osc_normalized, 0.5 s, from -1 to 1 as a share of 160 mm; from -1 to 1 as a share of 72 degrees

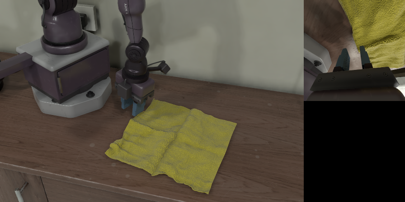R 237 23 858, -10 -2 -100, 100 -1 -10, 30. Camera 700 -470 1392, -50 62 -61, 77 64 2

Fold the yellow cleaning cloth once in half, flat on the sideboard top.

[0.168, -0.563, -0.032, 0.022, -0.064, 0.167, 0.36]
